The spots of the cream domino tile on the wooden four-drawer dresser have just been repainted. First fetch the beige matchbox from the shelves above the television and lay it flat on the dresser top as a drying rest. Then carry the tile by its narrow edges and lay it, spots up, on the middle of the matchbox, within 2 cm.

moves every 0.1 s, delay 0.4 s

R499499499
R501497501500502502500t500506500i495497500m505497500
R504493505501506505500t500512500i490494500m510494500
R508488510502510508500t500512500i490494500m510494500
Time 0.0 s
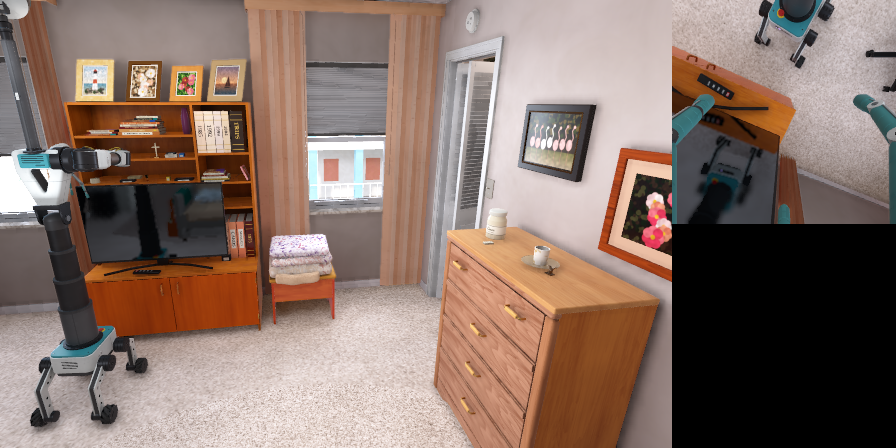C518 R082636826500600500400500494175t500404700i583548700m417548700e173574821

R511484515503514511500t500511500i491495500m509495500
R513481518503517514500t500511500i490495500m510495500
R514480520504519515500t500511500i490495500m509495500
R515480520504519516500t500511500i491495500m509495500
R515479520504520516500t500503500i497498500m503498500
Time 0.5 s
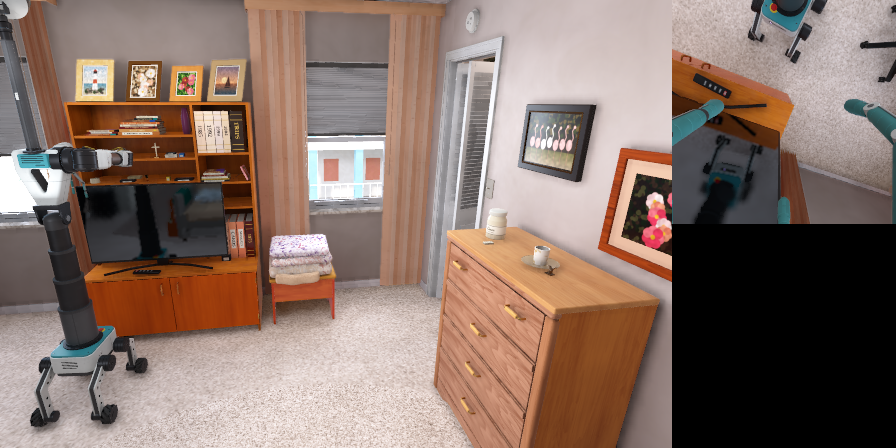C518 R083635828496600501400496499157t500415700i574542700m426542700e177575821

R515479520503520516500t500507501i491494501m510494501
R514479520503520516500t500502500i498498500m503498500
R514479520504519516500t500503500i497498500m503498500
R514480520504519516500t500508500i492495500m508495500
R514480520504520516500t500499499i501501499m498501499
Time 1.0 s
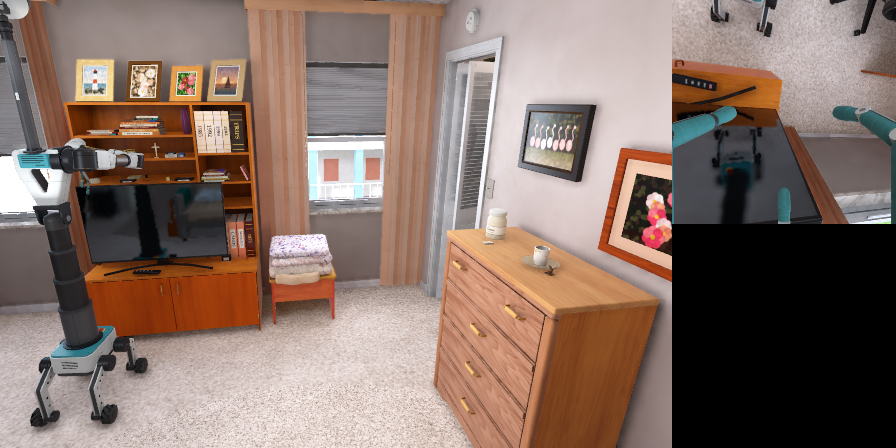C518 R088626838475596510407473525127t500431700i561535700m439535700e193577820

R514480519504520516500
R513480519504520516500
R513480519504519516500t500498500
R513481519504519516500
R512481519504520516500
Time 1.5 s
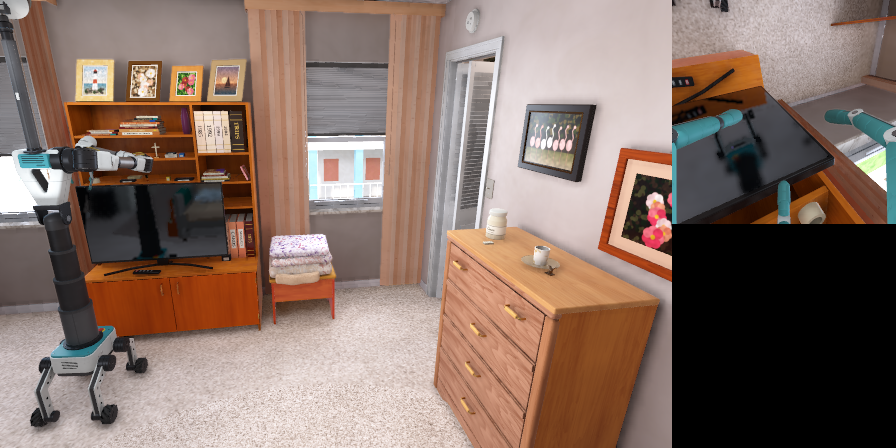C518 R093618847459588523425453546113t500436700i554531700m446531700e207582817

R512482520504520516500
R512482519504520516500
R512487520504520516500
R512492519504519516500
R511498519504520516500e512528484
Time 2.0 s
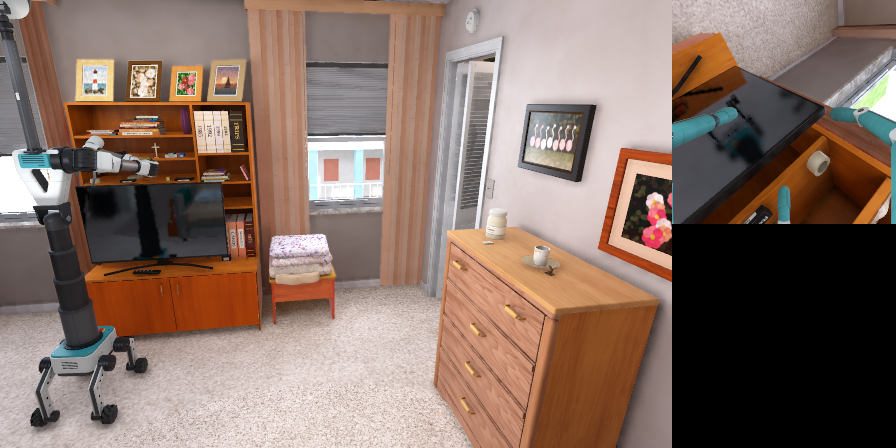C518 R098609856449576540452436560122t500432699i558534699m442534699e217588812

R511502519504520516500
R511504519504520516500
R510505519504520516500
R510505519504520516500
R510505520504520516500
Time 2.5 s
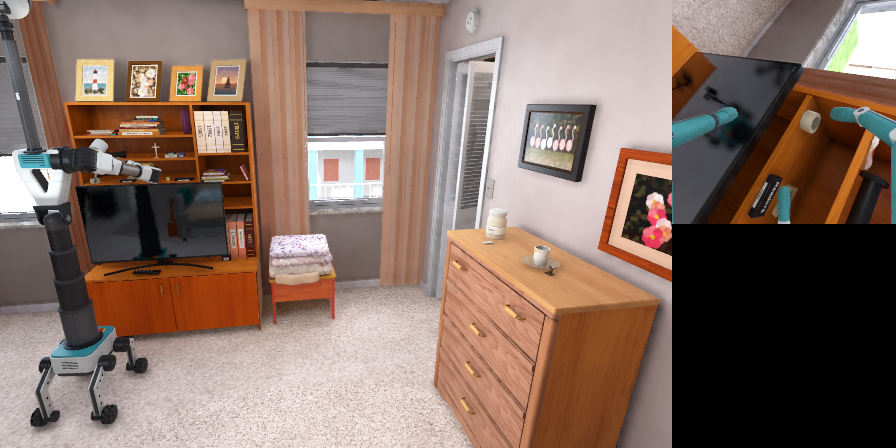C518 R103605866447562558485426566122t500432699i558534699m442534699e221596807

R510505520504520516500
R510505520505520516500
R509505519505520516500
R509505519505520516500e484530485
R509505520504520516500
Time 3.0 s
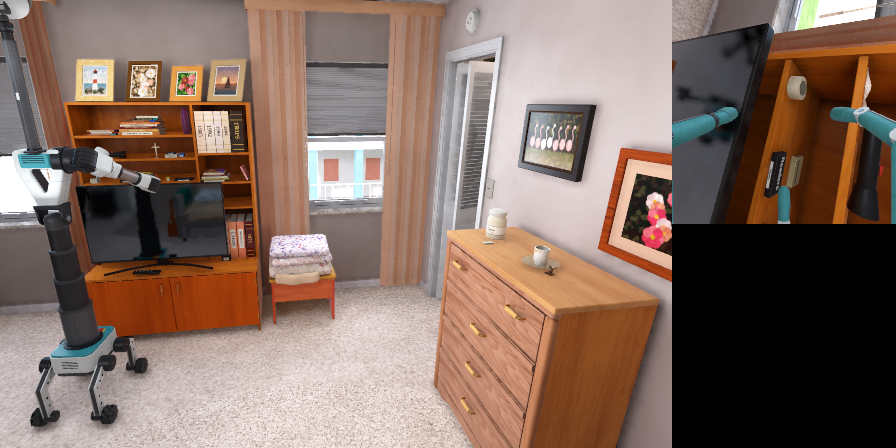C518 R108606876453548574520424562122t500432699i558534699m442534699e221609801

R509505520504520516500
R509505520504520516500
R509505520504520516500
R509504521504520515500
R508504520504519515500
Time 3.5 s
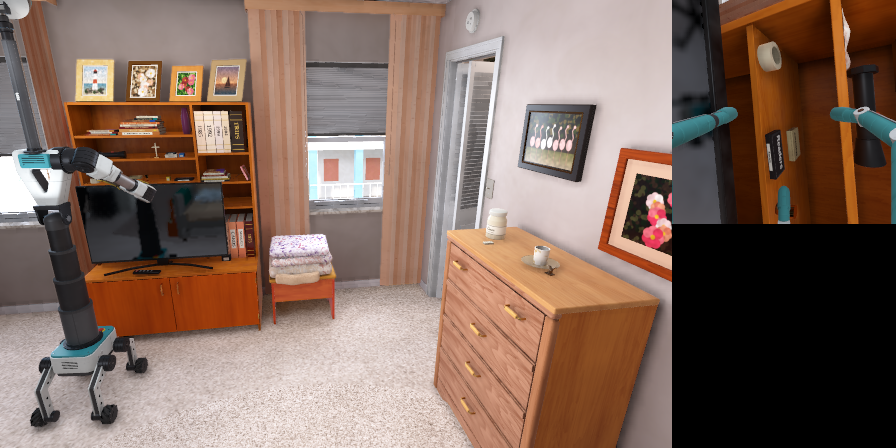C518 R113607885466535587551429549122t500432699i558534699m442534699e214622795

R507503518504518514500e473513494
R506504516504516512500
R504502511503512509500
hold
hold
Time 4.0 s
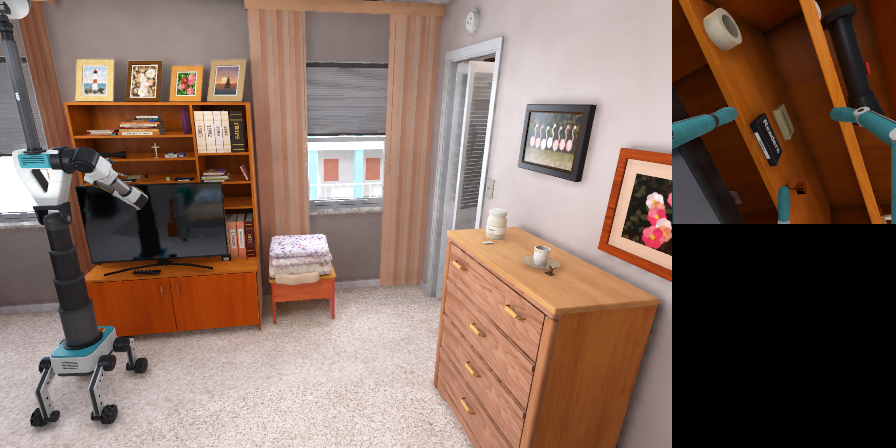C518 R118609894484525595576441529122t500432699i558534699m442534699e203631791

hold
hold
hold
hold
hold
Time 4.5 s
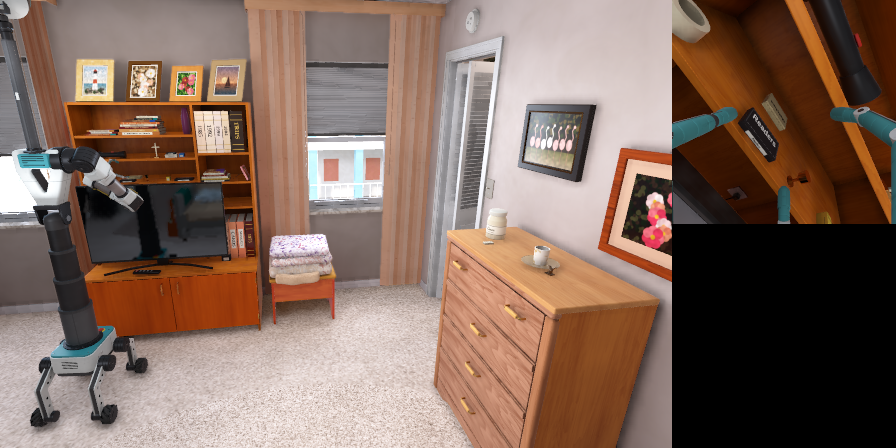C518 R120610898494522597584449517122t500432699i558534699m442534699e195634790

R498498498
R498497498
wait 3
Rt500503500i493496500m497502500
hold
Ri493496500
Ri493496500m498501500
Ri493496500
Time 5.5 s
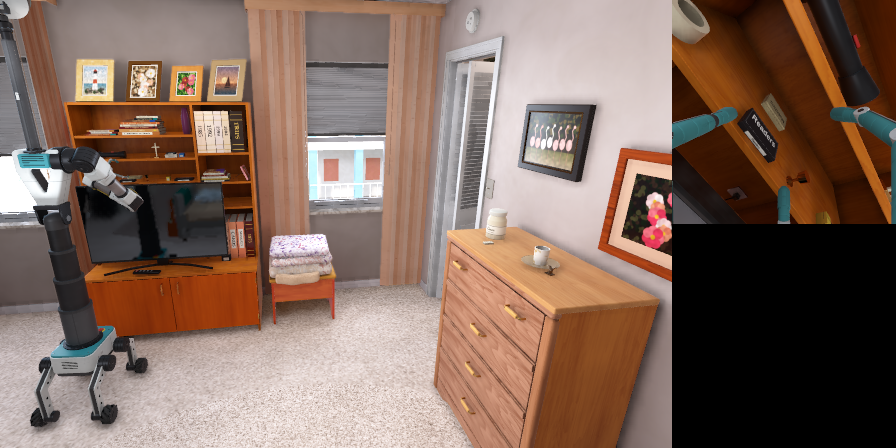C518 R120609898494522597584449517122t500432699i558534699m442534699e195634790

Ri493496500
Ri493496500
Ri493496499
Ri493496499
Ri493496499
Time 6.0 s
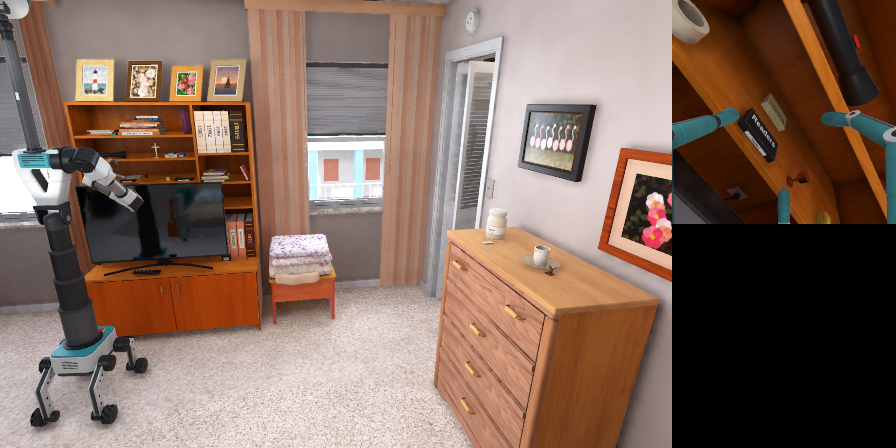C518 R120609898494522597584449517114t500435699i547527699m438536699e195634790

Ri493496499
Ri493496499
Ri493496499
Ri493496499
R499500505500499500500i490494498
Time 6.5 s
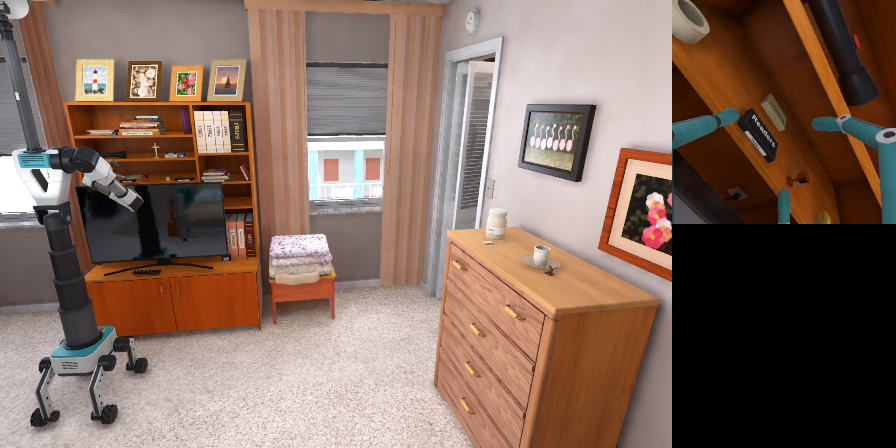C518 R120609898494522597584449517107t500435699i537522698m438536699e195634790

R500502517501497500500i490494497
R501505532501494500500i491495497e511490508
R502508546501492500500i492495498e514486512
R502509555501491500500i493496499e510482516
R500508560501493500500i494496499e500480519
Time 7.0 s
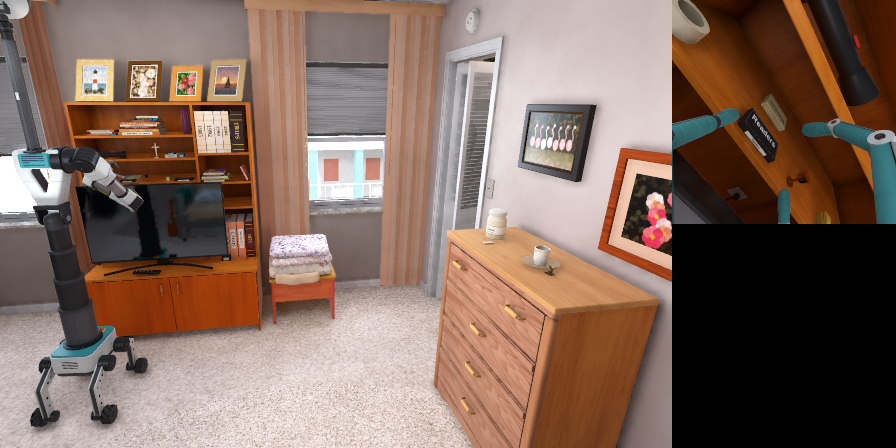C518 R120610898494522597584449517098t500435699i525514696m438536699e195634790

R497508562i494496499e489479521
R494507563i494496499e479477524
R493506562i494497499
R493505560500499500500i494497499
R494504553i494497499
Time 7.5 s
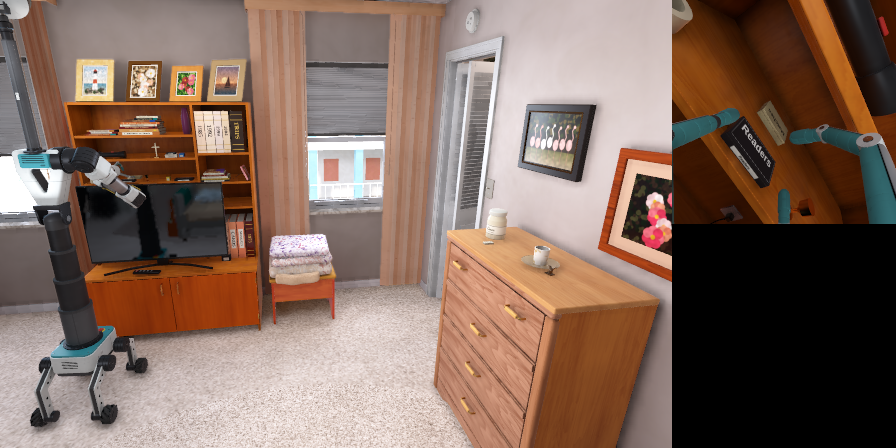C518 R120612914486521597583448523088t500435699i513507693m438536699e198629794

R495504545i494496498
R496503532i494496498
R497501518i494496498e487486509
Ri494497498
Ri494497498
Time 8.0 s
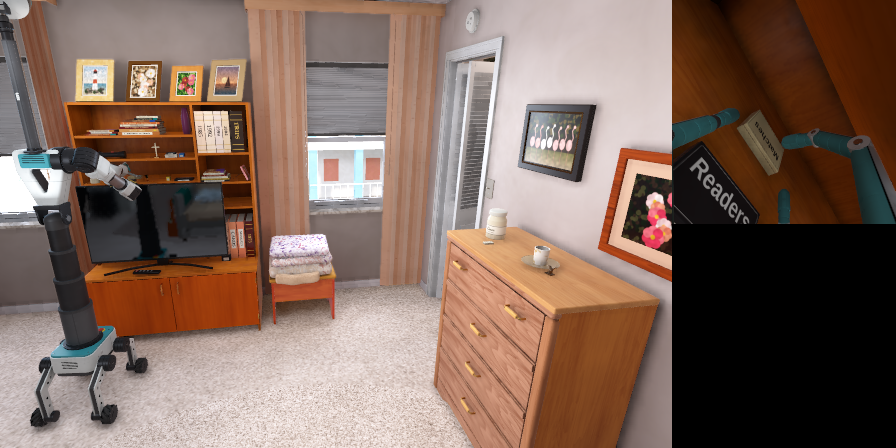C518 R118616941483520597582449525080t500435699i503501691m438536699e187620803

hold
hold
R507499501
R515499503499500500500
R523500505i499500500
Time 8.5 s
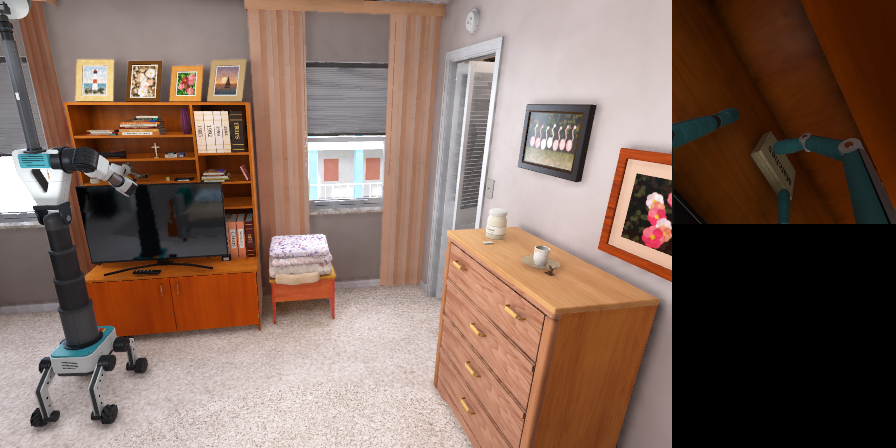C518 R117617950483520596582449525084t500435699i493496688m438536699e181615807

R526501507498499500500
R523502513498499499500
R518503519498499499500
R510503523497499499500
R504505524497499500500
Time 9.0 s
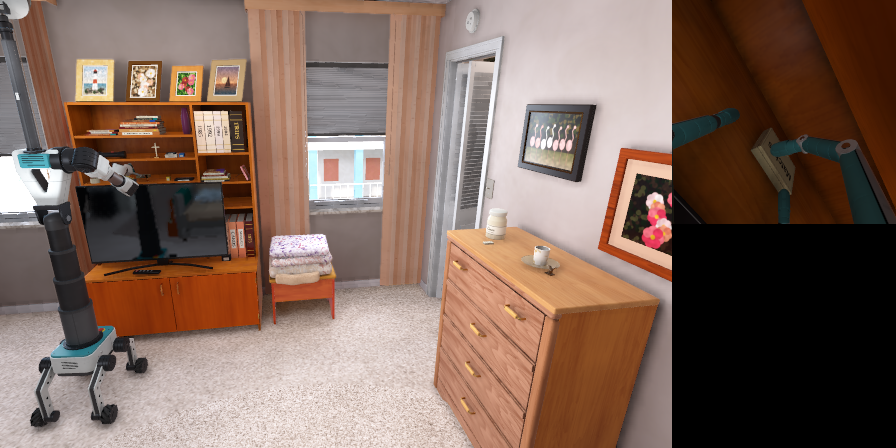C518 R121617951483521596582449526085t500435699i491495688m438536699e184615807

R499504522497499500500
R498504518
R497502514498500500500
R497502511498500499500
R497500507
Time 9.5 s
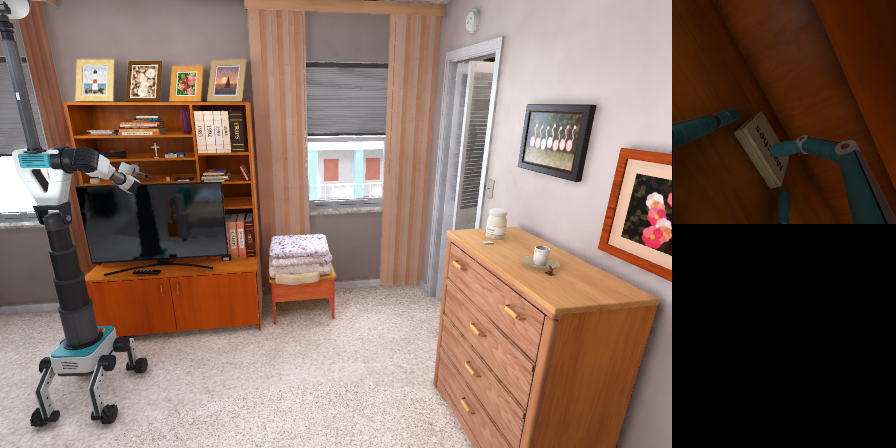C518 R128619959482524595581449529086t500435699i490495688m438536699e183610810

hold
R499498500
hold
hold
hold
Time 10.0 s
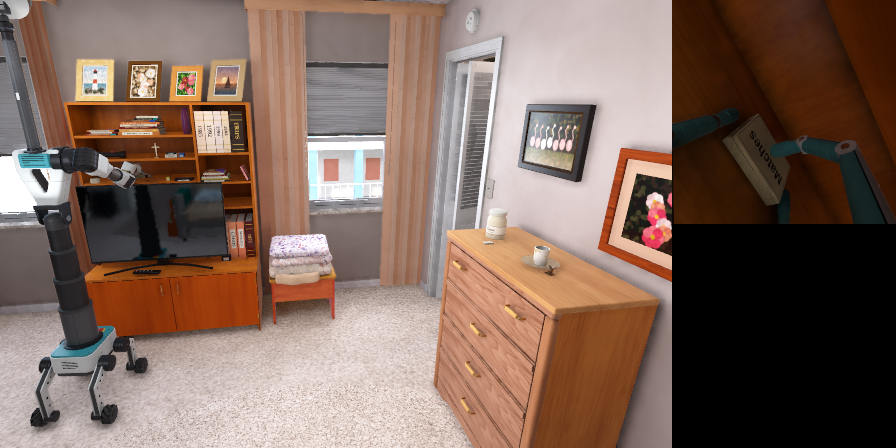C518 R127621965481527594581450530086t500435699i490495688m438536699e176604812

hold
hold
R500498497
hold
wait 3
Rt500512500m510494501
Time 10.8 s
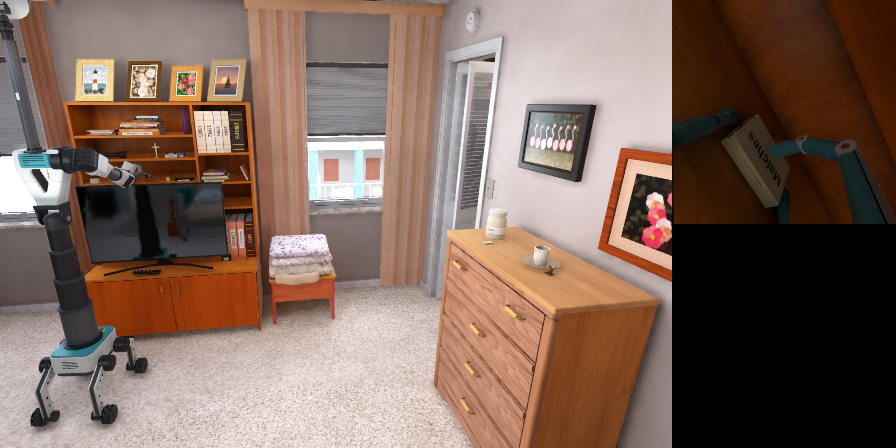C518 R127621966481527594581449531086t500435699i490495688m438536699e175604813

hold
Rt500512500m510494501
Rt500511500m510494500
Rt500512499m510494500
Rt500510499m510493500
Rt500507499m509491500
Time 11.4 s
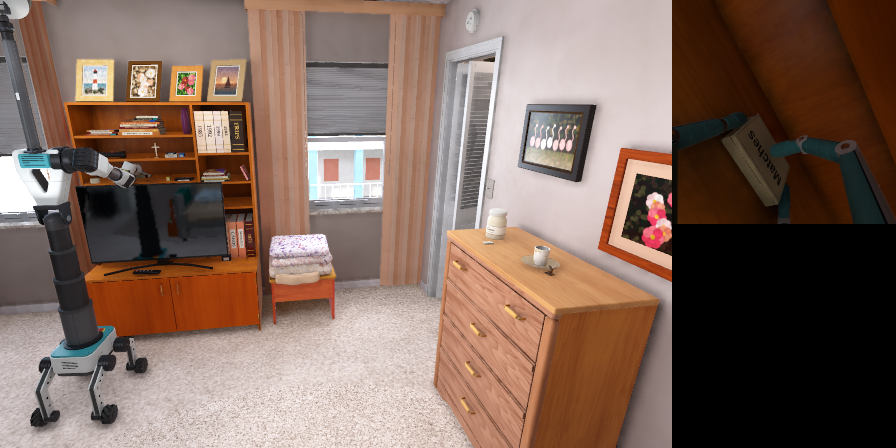C518 R127621965481527594581450531072t500446699i490495688m446531700e175604813

Rt500506500
hold
hold
R498496492501500500500e508502499
R498494484502500501500
R496492473503500501500
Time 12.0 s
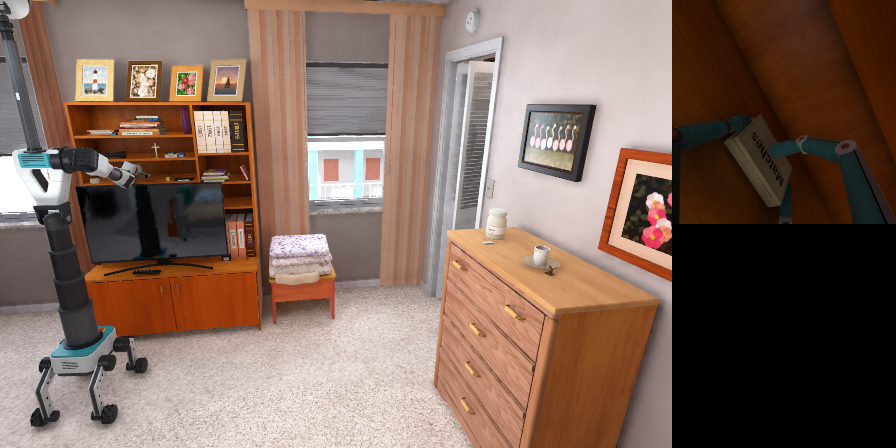C518 R127621965481527594581450531069t500450699i490495688m448533700e175604812

R495489463504500501500
R492488454504499501500
R491487447504500500500e534529480
R491487443504500501500e532528479
R490487441505500500500e528527478
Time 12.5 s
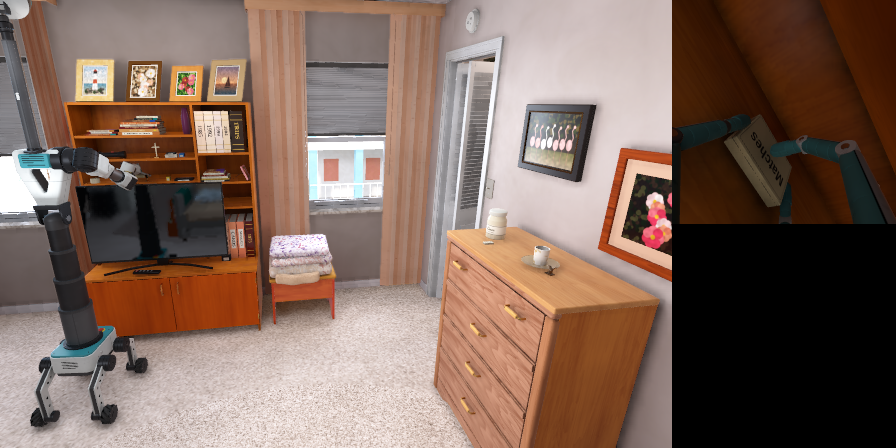C518 R126620961481525595581450530069t500450699i490495688m448532700e180607811

R490487441505500501500e523527477
R489487441505500501500e520525477
R489487441504500501500e517523478
R490487441504500501500e516521478
R494486441502500500500e518516480
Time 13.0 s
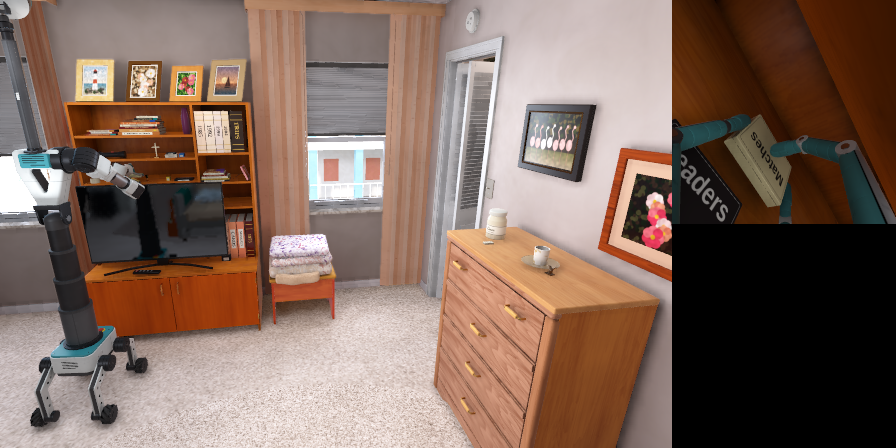C518 R124615940481520596582449527069t500450699i490495688m448532700e193619804

R500485442499500499500e520512483
R505484442496500499500e522507486
R507485443494500499500e521505488
R508486448494500499500e518503491
R507488455495500499500e514502493
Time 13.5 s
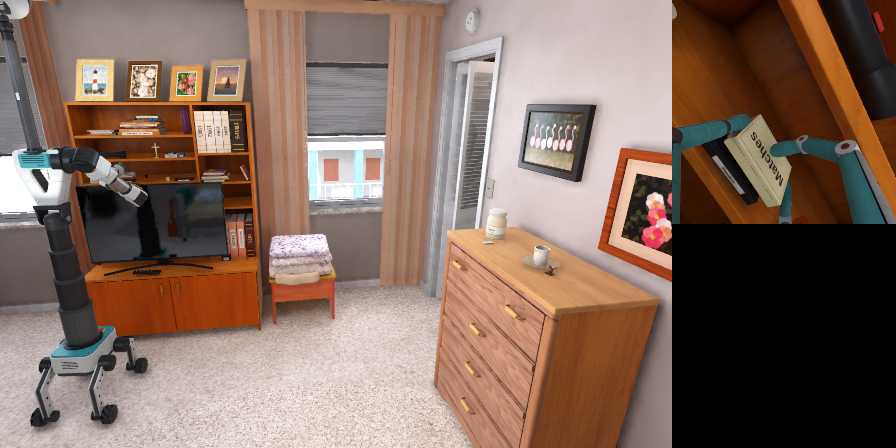C518 R121610917480515597582449525069t500450699i490495688m448532700e201628795

R504491470496500499500
R501494483
hold
hold
hold
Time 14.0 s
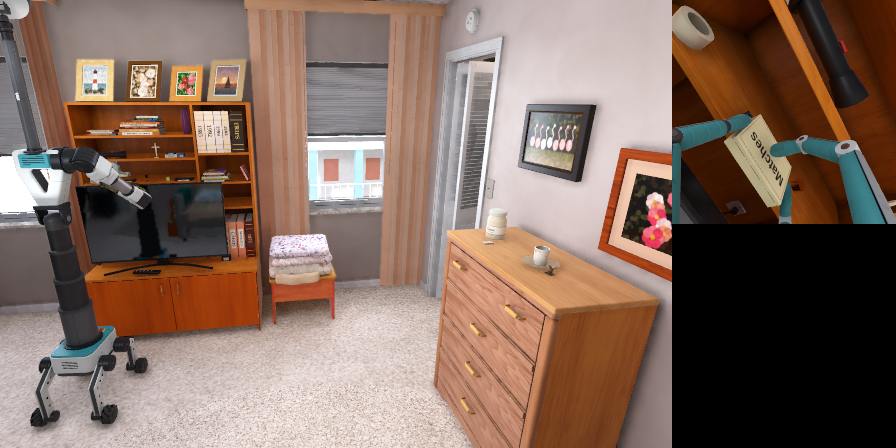C518 R124605897480522596581449528069t500450699i490495688m448532700e208630790

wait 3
R499499500
hold
hold
R498498499
hold
hold
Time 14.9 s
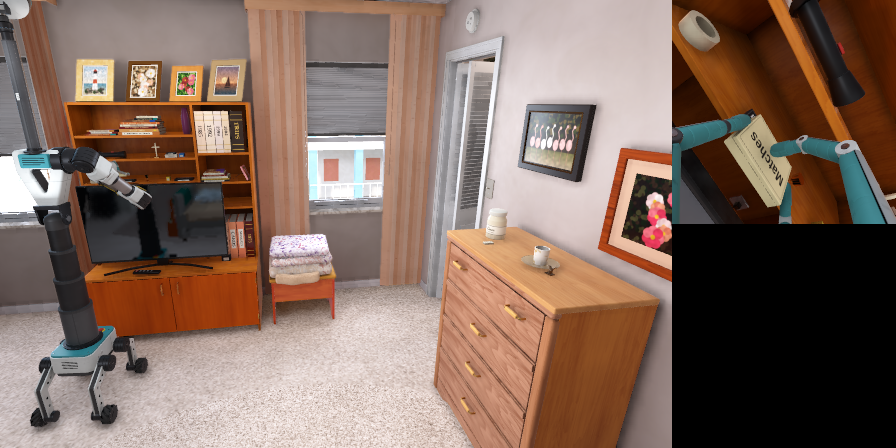C518 R124605894481524595581450529069t500450699i490495688m448532700e209630790

B500498498
B501491491
B503481480
B505471469
B505461460
B506453451
